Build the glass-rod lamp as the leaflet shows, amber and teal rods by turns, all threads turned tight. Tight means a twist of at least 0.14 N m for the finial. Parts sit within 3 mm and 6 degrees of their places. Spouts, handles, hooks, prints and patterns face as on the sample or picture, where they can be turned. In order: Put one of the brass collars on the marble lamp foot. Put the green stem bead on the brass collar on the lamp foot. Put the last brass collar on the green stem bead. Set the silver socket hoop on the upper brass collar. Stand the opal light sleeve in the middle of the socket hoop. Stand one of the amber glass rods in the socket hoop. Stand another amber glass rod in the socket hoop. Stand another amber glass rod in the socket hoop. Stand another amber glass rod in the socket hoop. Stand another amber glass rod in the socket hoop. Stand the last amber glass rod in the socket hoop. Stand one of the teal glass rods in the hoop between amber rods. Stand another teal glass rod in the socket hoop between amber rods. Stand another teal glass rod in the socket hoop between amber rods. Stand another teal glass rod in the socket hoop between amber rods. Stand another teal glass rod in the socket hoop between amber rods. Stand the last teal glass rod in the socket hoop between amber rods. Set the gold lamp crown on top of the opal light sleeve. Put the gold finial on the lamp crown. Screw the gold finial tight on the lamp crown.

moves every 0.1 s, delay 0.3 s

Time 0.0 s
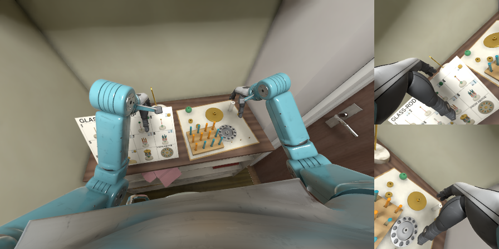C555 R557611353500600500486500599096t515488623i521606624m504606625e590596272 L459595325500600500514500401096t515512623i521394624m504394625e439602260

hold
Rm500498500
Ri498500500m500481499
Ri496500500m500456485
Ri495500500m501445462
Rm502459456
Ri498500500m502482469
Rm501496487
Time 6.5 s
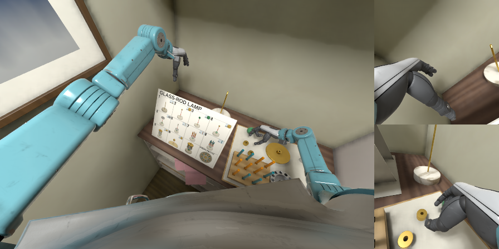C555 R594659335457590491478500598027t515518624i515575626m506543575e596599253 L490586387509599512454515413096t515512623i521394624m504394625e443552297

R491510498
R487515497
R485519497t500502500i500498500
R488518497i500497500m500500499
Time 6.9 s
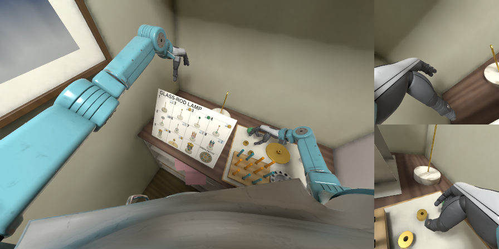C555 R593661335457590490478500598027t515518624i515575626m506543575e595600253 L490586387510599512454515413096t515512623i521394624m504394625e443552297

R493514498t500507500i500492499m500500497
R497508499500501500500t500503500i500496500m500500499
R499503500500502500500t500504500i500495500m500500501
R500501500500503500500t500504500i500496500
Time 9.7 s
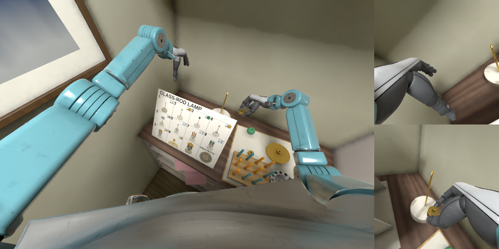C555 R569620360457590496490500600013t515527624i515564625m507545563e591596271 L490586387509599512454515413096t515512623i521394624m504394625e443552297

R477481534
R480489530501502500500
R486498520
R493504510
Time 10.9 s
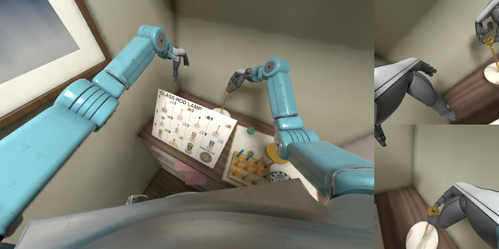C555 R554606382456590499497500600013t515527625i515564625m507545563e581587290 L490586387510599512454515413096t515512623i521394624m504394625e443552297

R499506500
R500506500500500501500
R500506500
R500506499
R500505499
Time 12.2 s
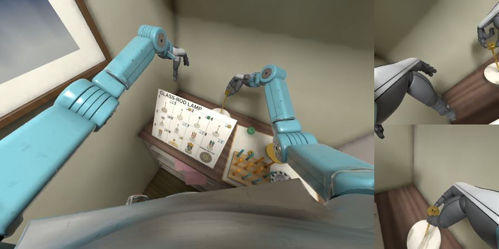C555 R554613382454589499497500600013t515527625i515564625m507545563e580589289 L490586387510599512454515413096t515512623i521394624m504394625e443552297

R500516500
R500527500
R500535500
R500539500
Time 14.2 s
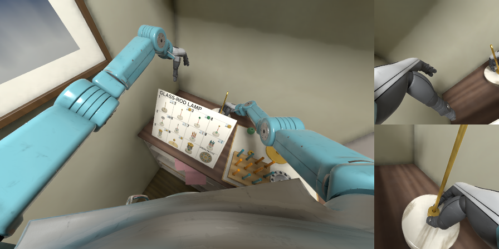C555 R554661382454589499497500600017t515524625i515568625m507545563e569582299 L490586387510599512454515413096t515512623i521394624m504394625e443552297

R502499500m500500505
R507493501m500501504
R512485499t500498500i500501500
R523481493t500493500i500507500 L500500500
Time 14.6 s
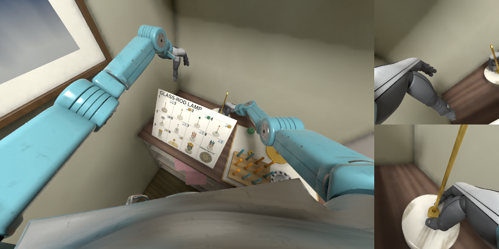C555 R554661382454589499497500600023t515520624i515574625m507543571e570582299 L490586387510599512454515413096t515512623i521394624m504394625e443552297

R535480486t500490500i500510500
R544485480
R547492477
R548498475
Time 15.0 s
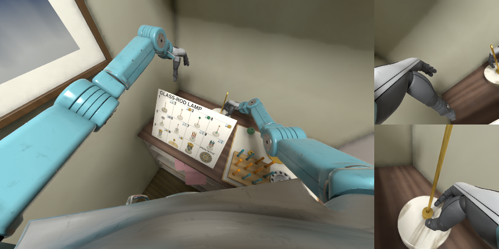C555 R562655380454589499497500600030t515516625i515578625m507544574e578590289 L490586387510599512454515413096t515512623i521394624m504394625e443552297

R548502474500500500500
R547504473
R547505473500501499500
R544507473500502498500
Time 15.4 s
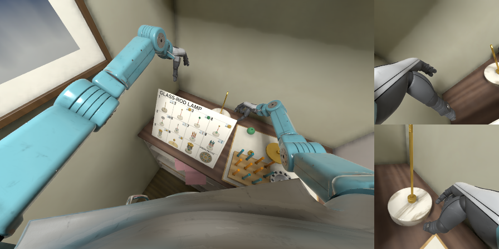C555 R582652370454589499497500600039t515510624i515583625m507544574e589592279 L490586387510599512454515413096t515512623i521394624m504394625e443552297

R539509473500502498500
R527510480
R515510489
R505507496
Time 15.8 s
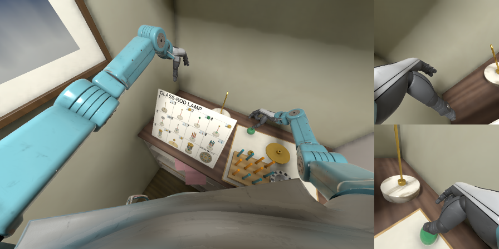C555 R601655358456590500499500600039t515510624i515583625m507544574e597592272 L490586387510599512454515413096t515512623i521394624m504394625e443552297

hold
hold
hold
R495505501
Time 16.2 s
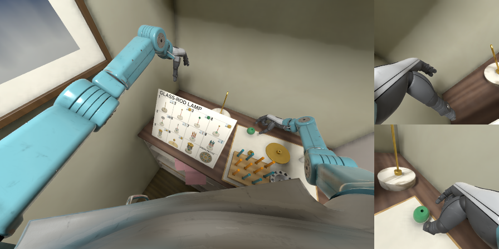C555 R607658354456590500500500600039t515510624i515583625m507544574e598591272 L490586387510599512454515413096t515512623i521394624m504394625e443552297

R490511500
R486516500
R484519500t500502500i500498500
R488517500500501500500t500505500i500496500
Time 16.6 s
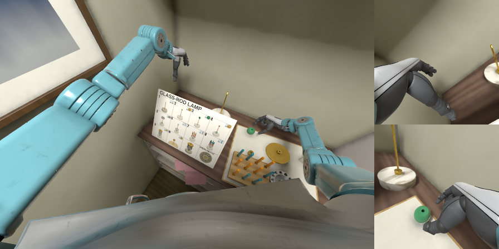C555 R605660354456590500500500600039t515510624i515583625m507544574e597592272 L490586387510599512454515413096t515512623i521394624m504394625e443552297

R493514500t500503500i500498500
R497507500500499500500t500504500i500495500
R499502500500497500500t500504500i500495500
R500500500500496500500i500495500
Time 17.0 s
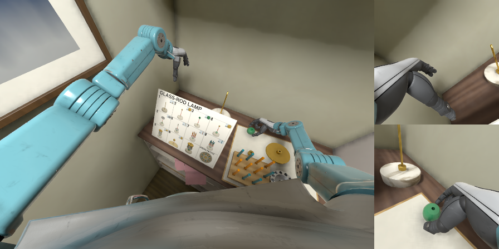C555 R600667354456590500500500600034t515513625i515581625m507544574e593593274 L490586387510599512454515413096t515512623i521394624m504394625e443552297

R500499501500497500500t500504500i500495500
R500500500500497500500t500499500i500495500
R500500500500497500500t500501500i500499500
R500500500500498500500t501507499i501494499m500500499
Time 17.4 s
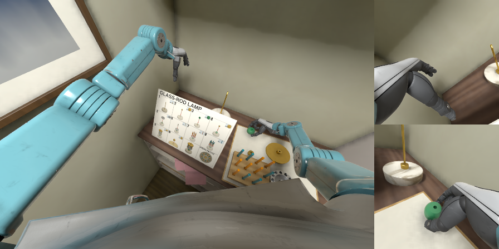C555 R600668354456590498496500600029t515516625i515576626m507544574e593591277 L490586387510599512454515413096t515512623i521394624m504394625e443552297

Rt501514498i501488498m500500497
Rt502517497i502485497
Rt501516497m500500497
R501498500t501517497i502484497m500500497
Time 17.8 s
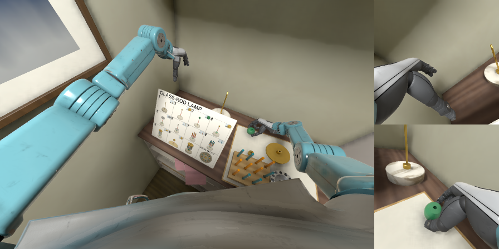C555 R600668354456590497493500600027t515517624i515573625m507544572e593589280 L490586387510599512454515413096t515512623i521394624m504394625e443552297

R500491501m500500497
R498481502i501483496m500500497
R491468506t502517497m500500497
R482458511
R475455514m500500497
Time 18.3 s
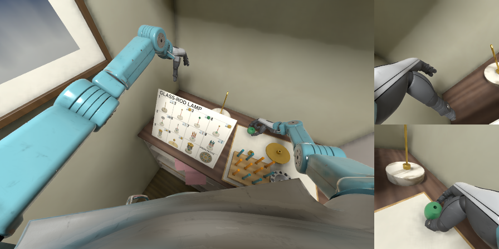C555 R600665354456590497493500600026t514518624i516573626m507544568e594592275 L490586387510599512454515413096t515512623i521394624m504394625e443552297

R472454516500501500500
R472453517
R472453517500501501500m500501498
R473453517500501501500
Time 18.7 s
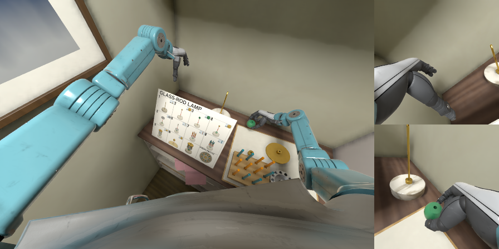C555 R592648359457590497493500600026t515518624i514573625m507544565e595594269 L490586387510599512454515413096t515512623i521394624m504394625e443552297

R473453517
R472453516500501501500
R471455517
R469459519500501500500
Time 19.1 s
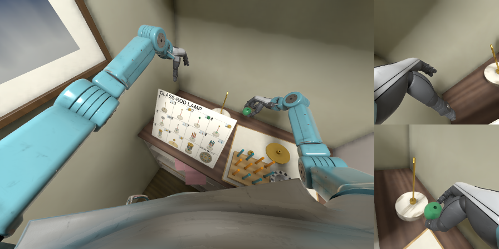C555 R580628366457590497495500600026t515518624i514573625m507545563e595592274 L490586387509599512454515413096t515512623i521394624m504394625e443552297

R465464521500501500500
R464474522
R467485521
R477497515
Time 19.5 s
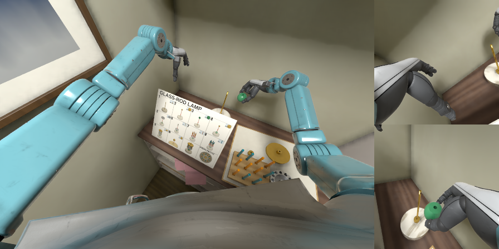C555 R566609374457590498496500600026t515518624i514573625m507545563e590588284 L490586387509599512454515413096t515512623i521394624m504394625e443552297

R488505508
R496505502
R499501500
R500500500
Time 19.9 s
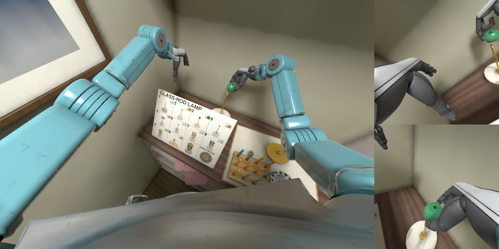C555 R555604381456590498497501600026t515518624i514573625m507545563e584585290 L490586387510599512454515413096t515512623i521394624m504394625e443552297

Rt500517497
hold
R500502500501500500500
R500504500
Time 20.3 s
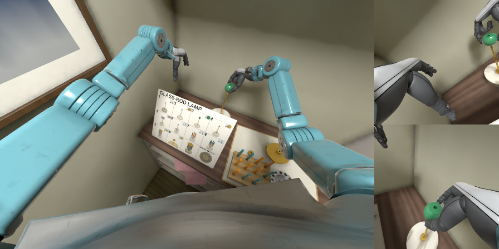C555 R554605382456590498497500600027t515518624i514573625m507545563e583586290 L490586387510599512454515413096t515512623i521394624m504394625e443552297

R501505500501500500500
R501505501
R500506500
R500506500
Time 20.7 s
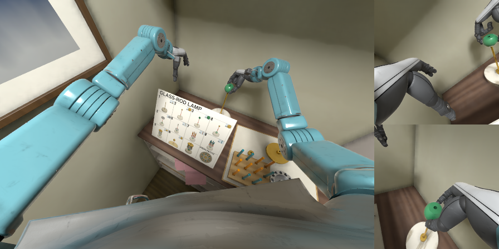C555 R554607382456590499496499600026t514518624i514573625m507545563e583586290 L490586387510599512454515413096t515512623i521394624m504394625e443552297

R500506500
R500505500
R500505500
R500505500
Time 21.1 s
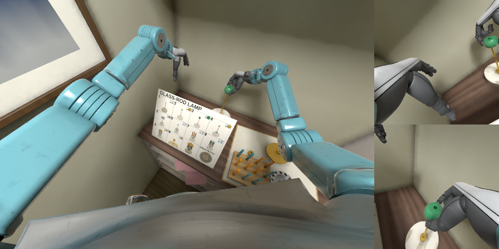C555 R554610382456590499497499600026t514518624i514573625m507545563e583587289 L490586387510599512454515413096t515512623i521394624m504394625e443552297

R500505500
hold
hold
hold
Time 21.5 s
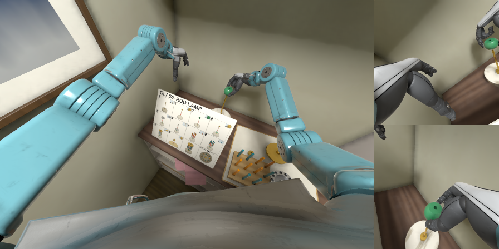C555 R554612382456590500496499600026t514518624i514573625m507545563e583588289 L490586387510599512454515413096t515512623i521394624m504394625e443552297

R500509500
R500517500
R500525500
R500531499
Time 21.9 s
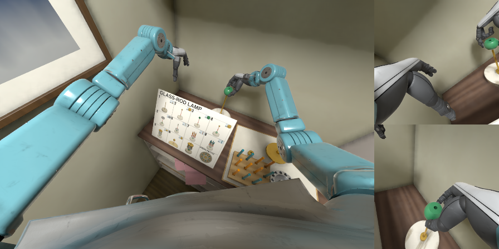C555 R554613382456590499496499600026t514518624i514573625m507545563e583588289 L490586387510599512454515413096t515512623i521394624m504394625e443552297

R500536499
R500537500
R500538500
R500538500
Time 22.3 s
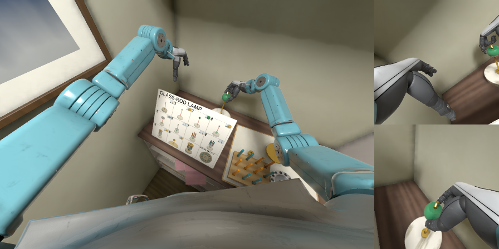C555 R554626382456590499496499600027t514518624i514573625m507545563e581591287 L490586387510599512454515413096t515512623i521394624m504394625e443552297

R500537500
R500536500
R500532500
R500526500t501513498i502488498
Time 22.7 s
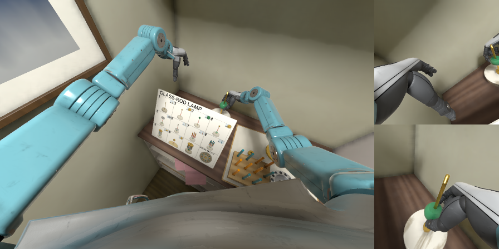C555 R554643382456590499496499600027t514518624i514573625m507545563e577592287 L490586387510599512454515413096t515512623i521394624m504394625e443552297

R501519500t501504500i501496500
R500511500t500499500i500501500
R500505500t500499500
R500501500t500498500i500501500
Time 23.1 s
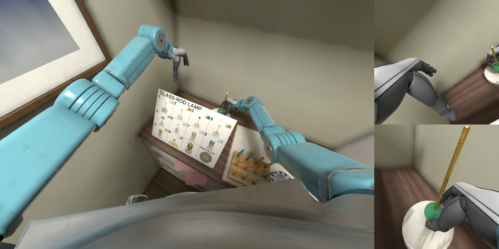C555 R554655382456590499496499600027t514517624i515574625m507545563e573590291 L490586387509599512454515413096t515512623i521394624m504394625e443552297

Rt500498500i500502500
Rt500495500i500506500m500499502
Rt501496500i500507500m500499506
Ri500505500
R501499500m500500506
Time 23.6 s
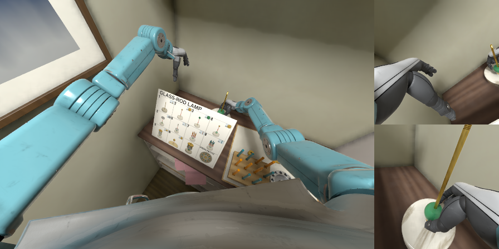C555 R554656382456590500496499600032t514514624i515578626m507545563e572589291 L490586387510599512454515413096t515512623i521394624m504394625e443552297

R504492500m500500506
R508485499t501504500i501497500m500500506
R515481494500498500500t501505500i501495500
R521481486500495500500
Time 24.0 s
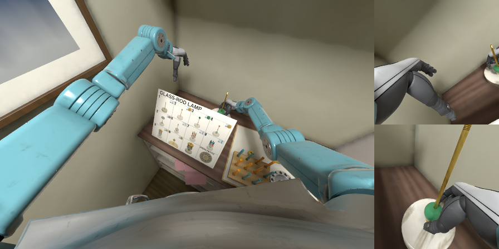C555 R555655382456590499496499600037t514511624i514582626m507544571e573590291 L490586387510599512454515413096t515512623i521394624m504394625e443552297

R526486476500491500500t500504500i500496500
R530493466500488501500t500504500i500496500m500500499
R531499461499486501500t500501500i500498500m500499500
R530504460499485500500t500503500i500496500
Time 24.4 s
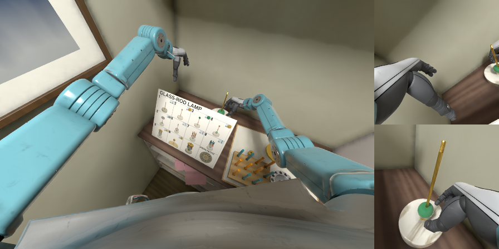C555 R563647376457590496489499599030t515516624i515577626m507544575e582592284 L490586387510599512454515413096t515512623i521394624m504394625e443552297

R528507460500485500500t499500500i500501500
R528509459500485500500i500501500
R527510459499486500500t500499500
R526510459499486500500
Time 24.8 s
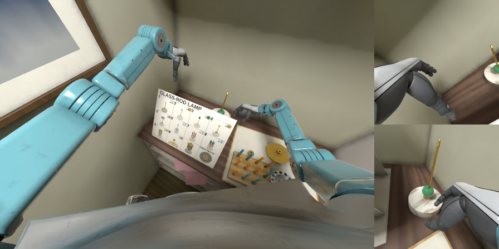C555 R576648358459590487468499595025t515519625i515574626m507543575e593594274 L490586387510599512454515413096t515512623i521394624m504394625e443552297

R525510458499487500500
R524511457499489500500
R521512458499491500500
R518513462499492500500
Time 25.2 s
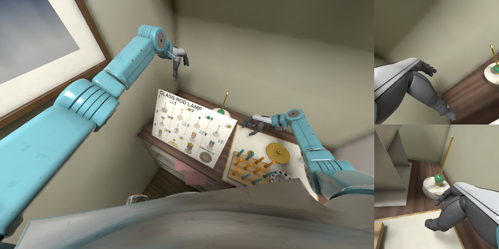C555 R588653340463590479450500586026t515518625i515575626m507543575e600593266 L490586387510599512454515413096t515512623i521394624m504394625e443552297

R512513473499495500500
R506511484500497500500
R501507493
hold
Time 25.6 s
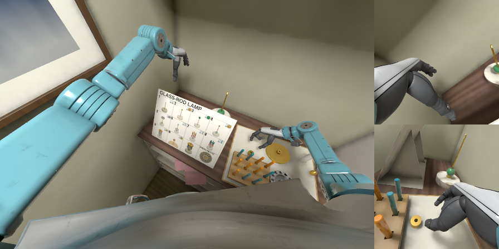C555 R596658324465590474440500580026t515518625i515575626m507543575e604593258 L490586387510599512454515413096t515512623i521394624m504394625e443552297

hold
hold
R496505497
R492510494
R488515491
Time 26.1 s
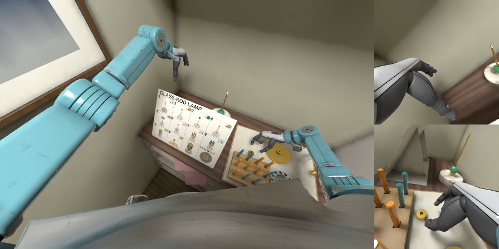C555 R596660322465590474439500579026t515518625i515575626m507543575e604593257 L490586387510599512454515413096t515512623i521394624m504394625e443552297

R487518491t500503500i500497500
R490518493t500505499i500496499m500500499
R495514495t500502500i500498500
R498508498500501500500t500504500i500495500m500501500
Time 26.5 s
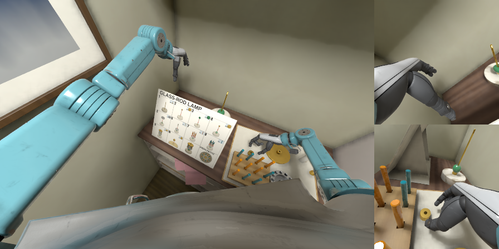C555 R592665320465590474439500579026t515518625i515575626m507543575e601596254 L490586387510599512454515413096t515512623i521394624m504394625e443552297

R500502500500503500500i500496500
R500502499500504500500t500504500i500495500
R499502499500503500500t500505500i500495500
R499502499500503501500
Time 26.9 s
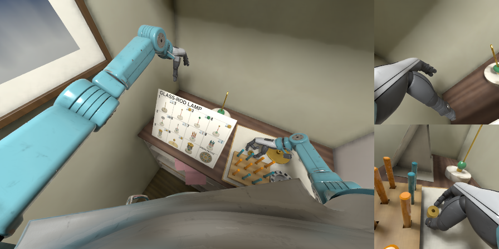C555 R590669318465590474440500580021t516521624i515571625m507543574e600597254 L490586387510599512454515413096t515512623i521394624m504394625e443552297

R499502499500503501500t500506500i499500500
Rt500507500i500501500
R498502500500501500500
Rt500508499
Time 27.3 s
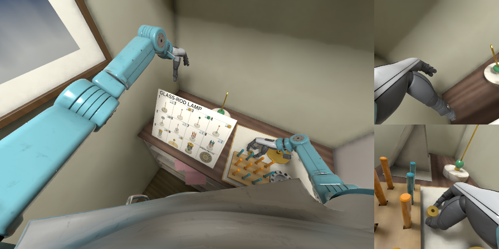C555 R591669318464590475444500583018t515523625i515566626m507544574e600597252 L490586387510599512454515413096t515512623i521394624m504394625e443552297

Rt500509499
Rt500510499
Rt500506499i500498500
Rt500510497i500493498m500500498
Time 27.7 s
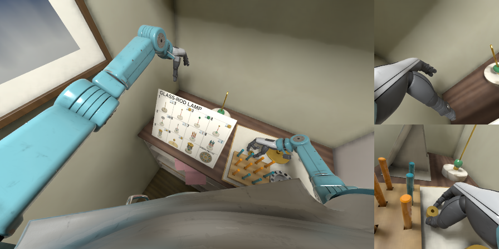C555 R591669318464590475445501583017t515524625i515567626m507544574e600597252 L490586387510599512454515413096t515512623i521394624m504394625e443552297

Rt500514496i501488497m500500497
Rt501517495i502487496m500500497
Ri502489497m500500497
Rm500500497
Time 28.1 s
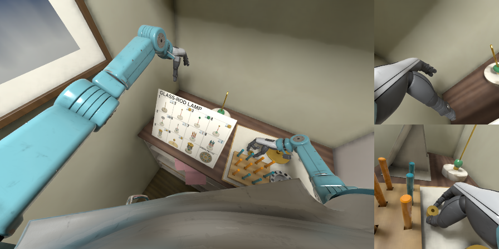C555 R591669318464590475445501583014t515526625i515566625m507544573e600597252 L490586387510599512454515413096t515512623i521394624m504394625e443552297

R498501500m500500497
R498494500m500500497
R497486502
R495474508500502501500t500510498i501492498m500500497
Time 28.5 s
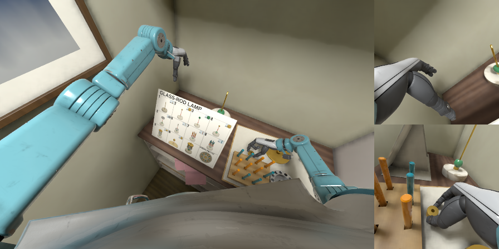C555 R591669318464590475445501583013t516526625i516565625m507544570e600597251 L490586387510599512454515413096t515512623i521394624m504394625e443552297

R490465515500505501500t500509498i501493498m500500497
R485462523500507500500t500510498i501491498m500500497
R482463528500507500500t501512497i501489497m500500497
R480464531500508500500t501513497i501488497m500501498
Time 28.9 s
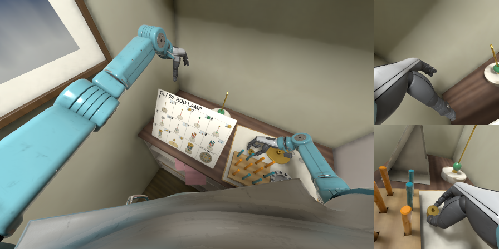C555 R588661320463590476447500585013t515527624i515566625m507544566e602596248 L490586387510599512454515413096t515512623i521394624m504394625e443552297

R480464532500509500500t501514496i502487496
R480465532501509501500
R480465532501508501500
R480465531500508500500
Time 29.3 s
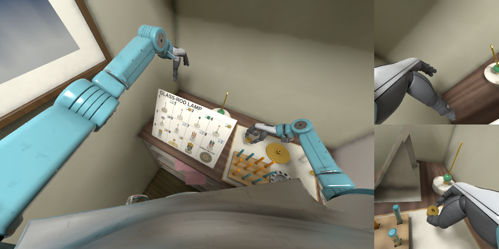C555 R580645332461590481457501590013t515528624i515566625m507545563e602596252 L490586387510599512454515413096t515512623i521394624m504394625e443552297

R482464532500509500500
R482464532500509500500
R482465533500508500500
R482466534501508501500
